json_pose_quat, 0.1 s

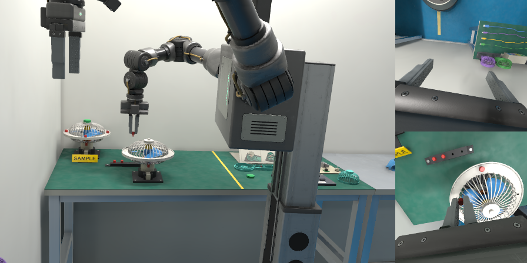R 432 -443 984, 1 0 -100, -99 -12 -1, 11. L 497 392 1293, 0 0 -100, 0 100 0, 110. Base. Camera 300 1204 1368, -8 -97 -22, -100 6 7
{"right": {"position": [0.432, -0.443, 0.984], "rotation": [0.003, -0.748, 0.664, -0.004], "gripper": 0.011}, "left": {"position": [0.497, 0.392, 1.293], "rotation": [0.000, 0.000, -1.000, 0.000], "gripper": 0.110}, "base": [0.000, 0.000, 0.000]}

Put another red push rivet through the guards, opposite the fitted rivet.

{"right": {"position": [0.402, -0.377, 0.997], "rotation": [0.003, -0.749, 0.663, 0.002], "gripper": 0.000}, "left": {"position": [0.497, 0.392, 1.292]}}
